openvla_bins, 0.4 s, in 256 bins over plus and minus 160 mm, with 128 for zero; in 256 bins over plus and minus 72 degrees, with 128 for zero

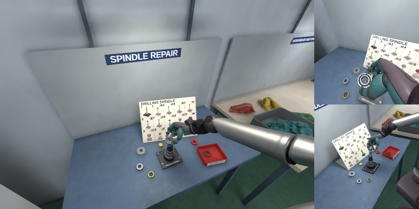R 66 178 649, -53 80 30, -39 -54 75, 27, tips 15 17 124, 15 72 125, 6 45 63, -10 43 56, -22 42 51. Base. Camera 765, 0 -81 -58

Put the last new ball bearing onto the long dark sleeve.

136 119 155 128 132 131 31 128 128 128 128 128 128 128 128 128 128 128 128 128 128 128 128 128 128
